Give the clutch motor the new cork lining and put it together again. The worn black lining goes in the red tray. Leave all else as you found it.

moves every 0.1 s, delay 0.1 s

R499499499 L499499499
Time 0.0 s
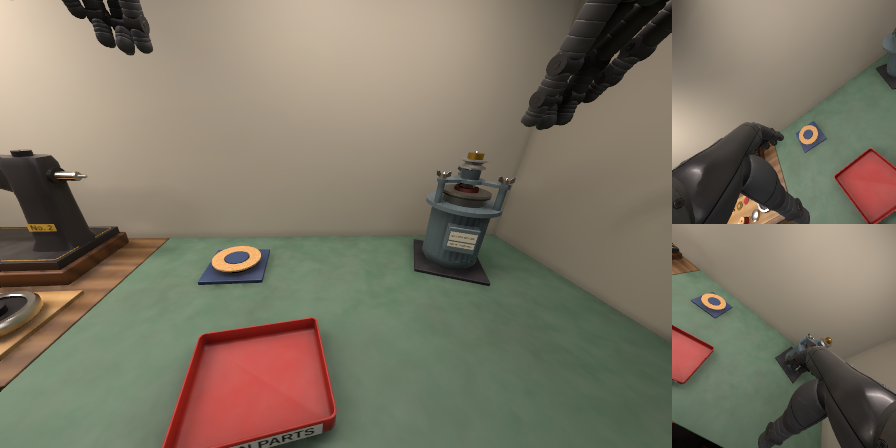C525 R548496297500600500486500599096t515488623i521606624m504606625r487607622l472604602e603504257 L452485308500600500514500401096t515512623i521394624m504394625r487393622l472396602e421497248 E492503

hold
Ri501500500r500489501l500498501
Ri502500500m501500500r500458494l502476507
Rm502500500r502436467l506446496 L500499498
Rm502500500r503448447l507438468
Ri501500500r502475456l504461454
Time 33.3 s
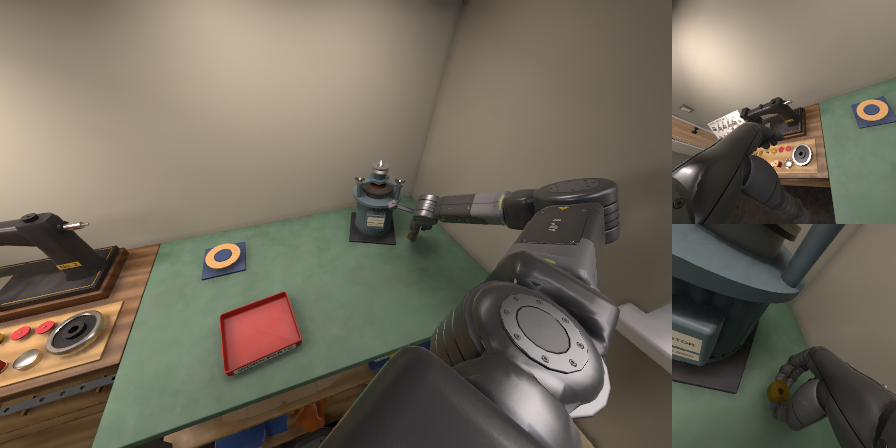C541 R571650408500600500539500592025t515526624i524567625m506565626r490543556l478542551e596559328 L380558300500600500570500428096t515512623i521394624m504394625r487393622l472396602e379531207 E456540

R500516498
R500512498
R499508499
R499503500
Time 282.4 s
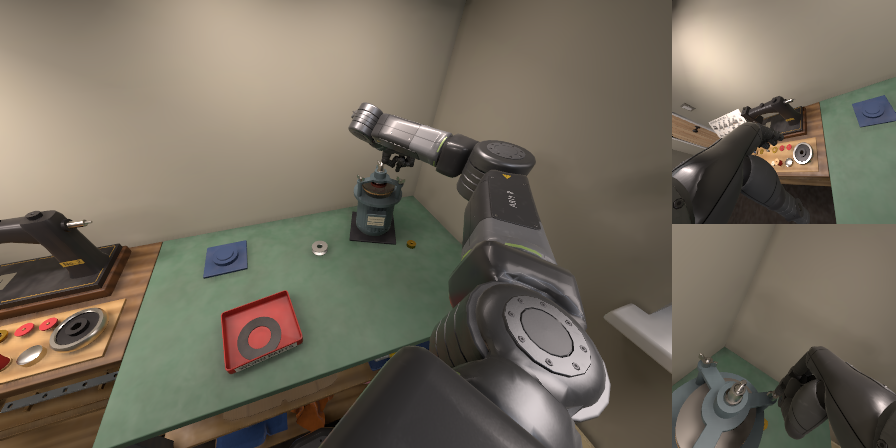C541 R549591421517597516593479531000t521544580i518548624m506544574r490540566l478538559e570552347 L380558300500600500570500428096t515512623i521394624m504394625r487393622l472396602e379531208 E456540

R500520496
R501514500500501500500
R503506505
R504501508
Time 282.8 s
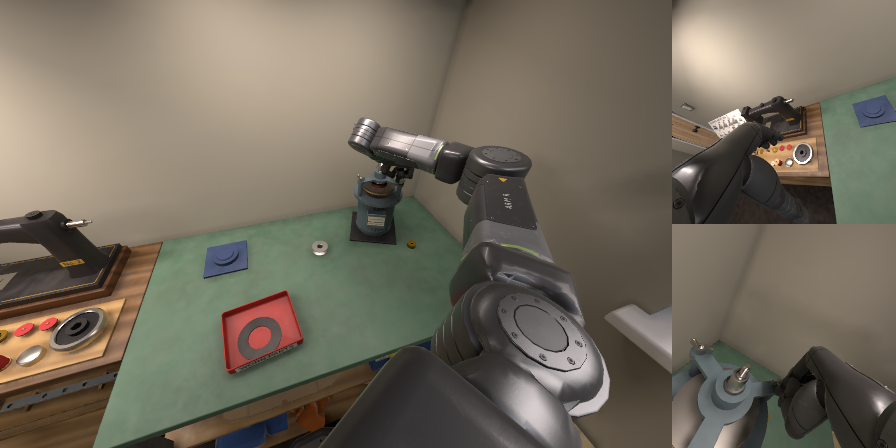C541 R550598420517597515594479528000t521544580i517546624m506544574r490540566l478538559e571554346 L380558300500600500570500428096t515512623i521394624m504394625r487393622l472396602e380531207 E456540

R505498510
R506498509
R508499508i499503501
R509499506i499504501
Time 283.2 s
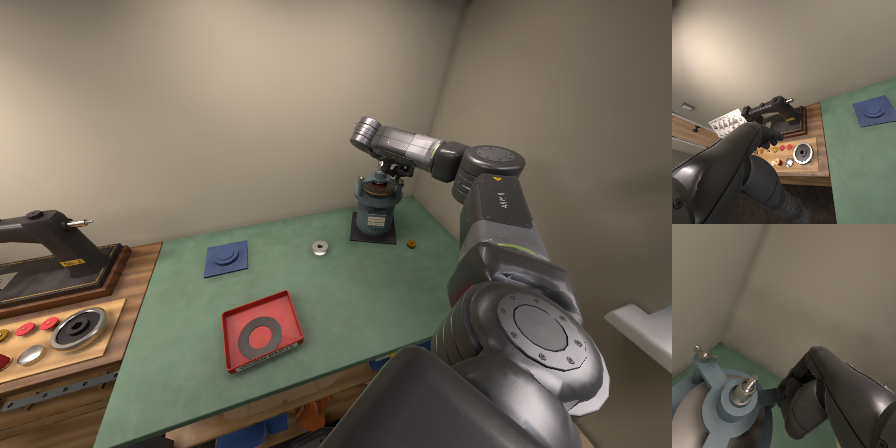C541 R552598424517597515594479528000t521544580i518544623m506544574r490540566l478538559e569555348 L380558300500600500570500428096t515512623i521394624m504394625r487393622l472396602e380531208 E456540

R510499503
R510498500
R509498496
R507498494i499505502
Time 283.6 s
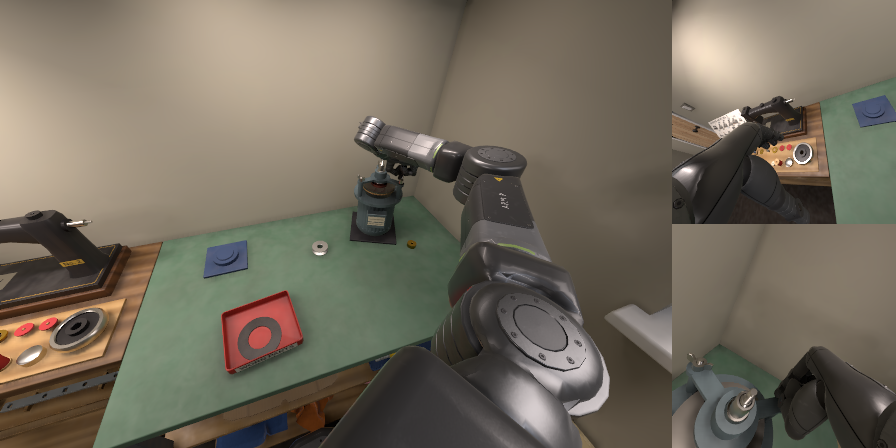C541 R555599425517597515594479528000t521543580i518544623m506544574r490540566l478538559e569555347 L380558300500600500570500428096t515512623i521394624m504394625r487393622l472396602e380531207 E456540

R506498491i499506502
R504498489i499506502
R502498487i499507502
R500498487i499507502
